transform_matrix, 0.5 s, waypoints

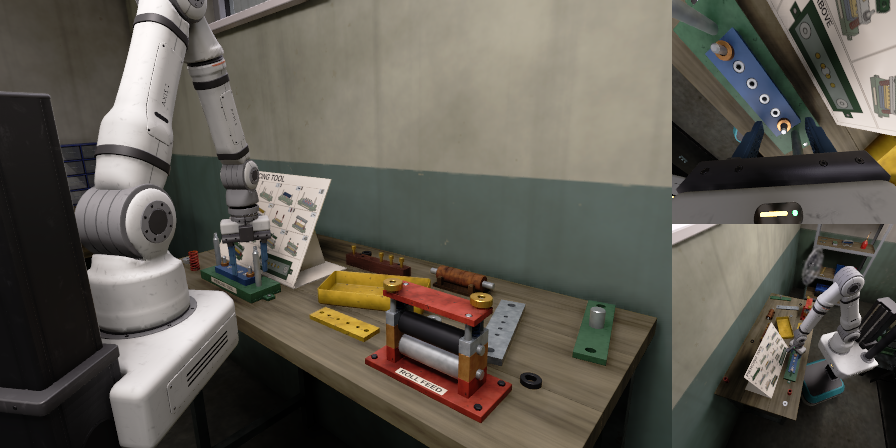R 386 -45 59, -1 0 -100, 42 -91 0, 59. Base. Camera -494 -453 402, 95 20 -25, 20 -98 -5
matrix: 0.905 0.425 -0.005 0.386 0.425 -0.905 0.002 -0.045 -0.004 -0.004 -1.000 0.059; gripper: 0.059
base: 0.000 0.000 0.000

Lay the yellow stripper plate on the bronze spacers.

matrix: 0.853 0.522 -0.002 0.417 0.522 -0.853 0.003 -0.093 -0.001 -0.003 -1.000 0.138
